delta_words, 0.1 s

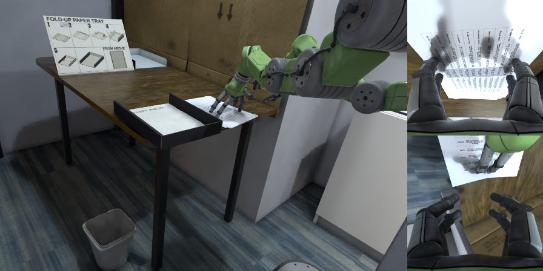R 295 331 1134, -35 86 36, -60 -50 62, 55, tips 18 -36 146, 18 36 146, -18 36 147, -18 -35 147. L 147 412 1101, -22 95 23, -72 0 -70, 126, tips 19 74 146, 18 -74 147, -18 -74 147, -18 74 147. Base. Camera 1182, 5 44 89, 99 -12 0

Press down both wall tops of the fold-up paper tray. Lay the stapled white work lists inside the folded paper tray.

R left 1 down 1 away 1 tipaway 0 open 1t500499500i500500500m500500500r500500500 L left 1 down 2 tipaway 0 close 1t500500500i500500500m500500501r500499500 B476498500
